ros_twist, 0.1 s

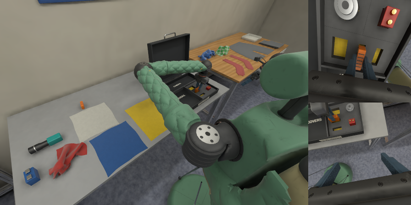R 520 -363 234, 36 22 -91, 50 -86 0, 110. L 699 -119 66, 0 1 -100, -89 -46 -1, 17. Base. Camera -131 481 772, 70 -18 -69, -22 -98 4

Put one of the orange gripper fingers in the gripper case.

right_twist: {linear: {x: 0.000, y: 0.000, z: 0.000}, angular: {x: 0.00, y: 0.00, z: 0.00}}
right_gripper: {position: 0.110}
left_twist: {linear: {x: 0.001, y: -0.006, z: -0.017}, angular: {x: 0.00, y: 0.00, z: 0.00}}
left_gripper: {position: 0.011}
cmd_vel: {linear: {x: 0.000, y: 0.000}, angular: {z: 0.00}}
